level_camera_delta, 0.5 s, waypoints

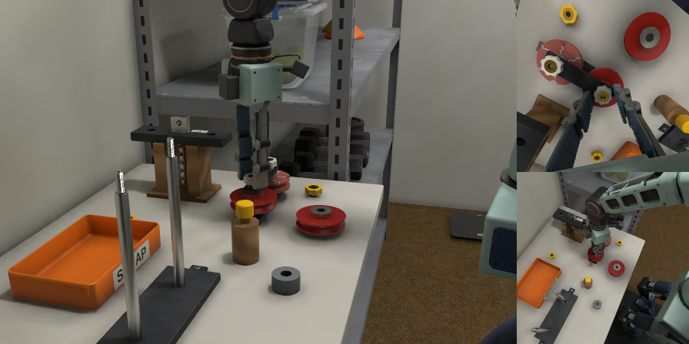R -14 322 900, -1 100 0, 50 0 -86, 38. Base. Camera 405, 0 34 94, 100 1 0

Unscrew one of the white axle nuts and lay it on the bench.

R500500500500478500482
